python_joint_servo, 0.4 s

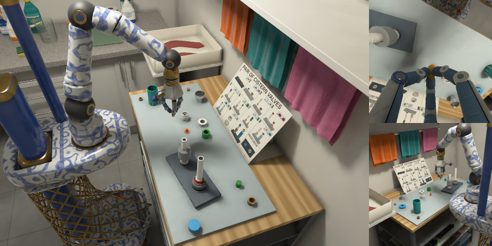R joints -48 16 -62 119 17 55 -107, 424 -44 1056, 0 0 -100, 10 99 0, 7, tips 0 -10 146, 11 6 146, -10 6 146. Torso joints 585. Base. Camera 195 -873 1815, 23 68 -70, 95 -32 0
arm.servo_j([-0.840, 0.280, -1.087, 2.069, 0.301, 0.958, -1.872])
arm.gripper.move(0.007)
arm.move_thumb(0.000, -0.010, 0.146)
arm.move_index(0.011, 0.006, 0.146)
arm.move_middle(-0.010, 0.006, 0.146)
torso.move(0.585)
base.move(0.000, 0.000, 0.000)

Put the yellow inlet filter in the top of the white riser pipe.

arm.servo_j([-0.531, 0.372, -1.054, 1.904, 0.355, 1.073, -2.125])
arm.gripper.move(0.000)
arm.move_thumb(0.000, 0.001, 0.140)
arm.move_index(-0.006, -0.002, 0.136)
arm.move_middle(0.007, -0.002, 0.136)
